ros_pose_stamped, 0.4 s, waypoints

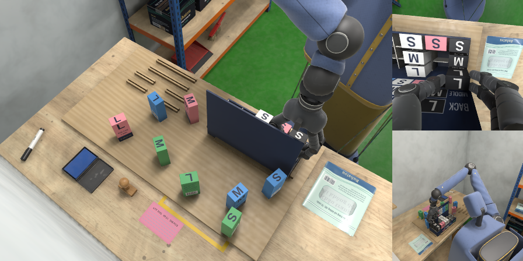R 558 117 1081, 10 4 -99, -30 96 1, 49, tips 0 -36 176, 15 35 178, -15 35 178. Base. Camera 1016 327 1916, -28 -43 -86, -80 60 -5
pose: {position: {x: 0.5576, y: 0.1172, z: 1.0806}, orientation: {x: -0.149, y: 0.988, z: 0.011, w: 0.050}}
gripper: {position: 0.0487}
thumb: {thumb_x: 0.0000, thumb_y: -0.0362, thumb_z: 0.1764}
index: {index_x: 0.0152, index_y: 0.0351, index_z: 0.1780}
middle: {middle_x: -0.0152, middle_y: 0.0349, middle_z: 0.1782}
base: {forward: 0.0000, left: 0.0000, turn_left: 0.000}

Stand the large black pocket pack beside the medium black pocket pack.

pose: {position: {x: 0.5591, y: 0.1177, z: 1.0384}, orientation: {x: -0.149, y: 0.988, z: 0.011, w: 0.045}}
gripper: {position: 0.0342}
thumb: {thumb_x: 0.0000, thumb_y: -0.0284, thumb_z: 0.1750}
index: {index_x: 0.0152, index_y: 0.0301, index_z: 0.1773}
middle: {middle_x: -0.0152, middle_y: 0.0284, middle_z: 0.1767}
base: {forward: -0.0001, left: 0.0003, turn_left: 0.000}
